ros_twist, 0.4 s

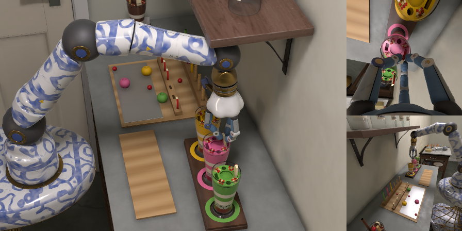R 569 -139 1031, 6 -3 -100, 98 -19 7, 7, tips 0 -13 147, 9 4 147, -10 6 147. Base. Camera 205 -1151 2053, 16 73 -67, 98 -21 0

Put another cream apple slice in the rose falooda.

twist: {linear: {x: 0.007, y: -0.002, z: -0.007}, angular: {x: 0.00, y: 0.18, z: 0.00}}
gripper: {position: 0.000}
thumb: {thumb_x: 0.000, thumb_y: 0.000, thumb_z: 0.000}
index: {index_x: 0.000, index_y: 0.000, index_z: 0.000}
middle: {middle_x: 0.000, middle_y: 0.000, middle_z: 0.000}
cmd_vel: {linear: {x: 0.000, y: 0.000}, angular: {z: 0.000}}
